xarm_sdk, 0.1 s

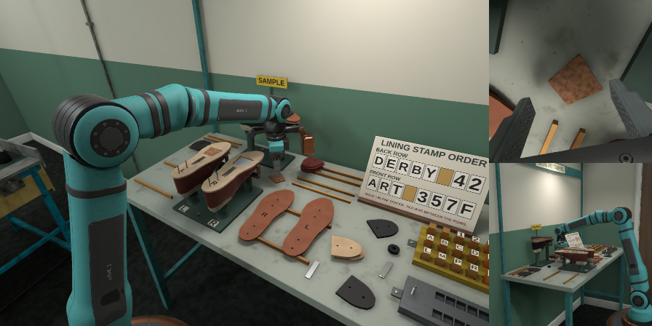R 711 -259 54, 0 -2 -100, 94 33 -1, 76. Camera -123 -499 611, 78 34 -52, 36 -93 -7
arm.set_servo_cartesian([711.2, -259.1, 53.8, -179.7, 0.9, 109.3])
arm.set_gripper_position(585)

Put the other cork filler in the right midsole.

arm.set_servo_cartesian([715.5, -261.4, 31.2, -180.2, 0.3, 107.8])
